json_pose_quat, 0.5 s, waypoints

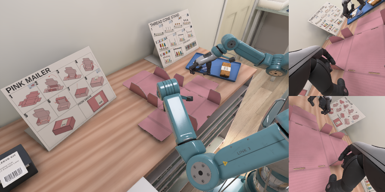R 522 -136 97, 8 8 -99, 70 70 11, 29, tips 16 17 107, 16 77 107, 6 44 74. L 522 168 97, 7 -7 -99, -70 70 -11, 29, tips 16 -17 107, 16 -77 107, 6 -44 74. Base. Camera 157 703 698, 51 -56 -65, -74 -67 0
{"right": {"position": [0.522, -0.136, 0.097], "rotation": [0.021, 0.383, 0.922, 0.051], "gripper": 0.029, "thumb": [0.016, 0.017, 0.107], "index": [0.016, 0.077, 0.107], "middle": [0.006, 0.044, 0.074]}, "left": {"position": [0.522, 0.168, 0.097], "rotation": [0.020, -0.383, 0.922, -0.049], "gripper": 0.029, "thumb": [0.016, -0.017, 0.107], "index": [0.016, -0.077, 0.107], "middle": [0.006, -0.044, 0.074]}, "base": [0.000, 0.000, 0.000]}

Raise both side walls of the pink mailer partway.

{"right": {"position": [0.522, -0.242, 0.067], "rotation": [0.020, 0.383, 0.922, 0.049], "thumb": [0.016, 0.016, 0.106]}, "left": {"position": [0.522, 0.272, 0.067], "rotation": [0.020, -0.383, 0.922, -0.048], "index": [0.016, -0.078, 0.108], "middle": [0.006, -0.044, 0.075]}}
